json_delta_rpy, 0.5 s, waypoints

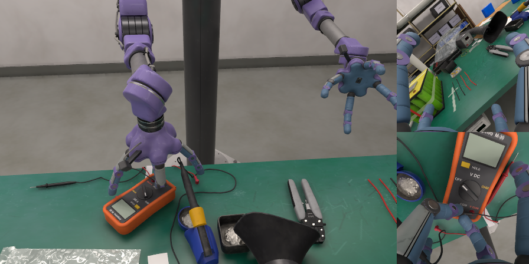R 686 -303 58, 0 1 -100, -100 -5 0, 1, tips 0 -13 175, 116 0 177, -7 8 171, -116 0 177. L 625 316 156, 89 -46 -7, -45 -88 13, 195, tips 0 110 179, 110 0 179, 0 -110 179, -110 0 179. Camera 1329 -363 723, -76 20 -62, 25 97 0

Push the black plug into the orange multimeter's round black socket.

{"right": {"position": {"x": 1.5, "y": -0.1, "z": -2.1}, "rotation": {"roll": 8.6, "pitch": 0.3, "yaw": -4.4}, "thumb": {"thumb_x": -3.0, "thumb_y": 26.2, "thumb_z": -20.2}, "index": {"index_x": -0.2, "index_y": 0.0, "index_z": 0.1}, "middle": {"middle_x": 14.7, "middle_y": -32.2, "middle_z": -27.1}, "ring": {"ring_x": 0.1, "ring_y": 0.0, "ring_z": 0.1}}, "left": {"position": {"x": 0.5, "y": -0.2, "z": -0.4}}}
